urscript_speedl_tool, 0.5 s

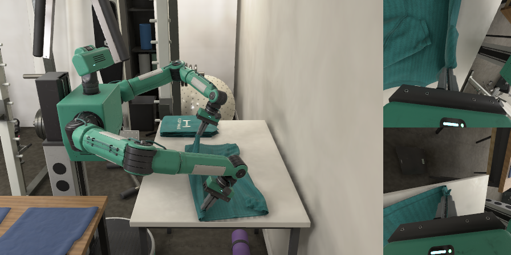R 36 810 1111, -56 83 -4, -82 -56 -9, 4. L 28 713 1607, -44 90 -4, -89 -44 -9, 4. Base. Camera 1657, -1 39 92, 100 2 0

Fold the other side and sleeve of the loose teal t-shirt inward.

speedl(in_tool([0.000, -0.023, -0.004, -0.16, 0.00, 0.01]), a=5) # right
rq_move(241) # right
speedl(in_tool([0.003, -0.094, -0.001, -0.16, 0.00, 0.00]), a=5) # left
rq_move(255) # left
set_base([0.000, 0.000, 0.000])
